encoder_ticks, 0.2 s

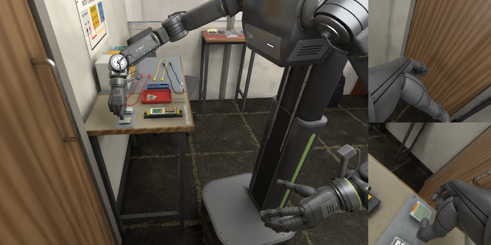R joints 60 32 -80 59 -72 53 110, 573 -152 35, 0 0 -100, 18 98 0, 25, tips 13 13 91, 13 66 91, 5 37 62, -8 33 55, -18 33 50. L joints -48 7 46 121 96 -49 4, 263 374 106, 52 -71 -48, -78 -62 7, 81, tips 13 10 103, 18 -89 104, 3 -90 105, -11 -90 102, -24 -88 86. Torso joints 805. Base. Camera 531 603 517, -21 -79 -58, -97 26 1
2734,2418,1133,2721,1228,2649,3304,25,13,13,91,13,66,91,5,37,62,-8,33,55,-18,33,50,1498,2131,2567,3420,3135,1494,2092,81,13,10,103,18,-89,104,3,-90,105,-11,-90,102,-24,-88,86,805,0,0,2048

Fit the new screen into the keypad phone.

2730,2415,1134,2715,1228,2645,3299,25,13,13,91,13,66,91,5,37,62,-8,33,55,-17,33,50,1498,2132,2567,3420,3135,1494,2092,81,13,10,103,18,-89,104,3,-90,105,-11,-90,102,-24,-88,86,805,0,0,2048
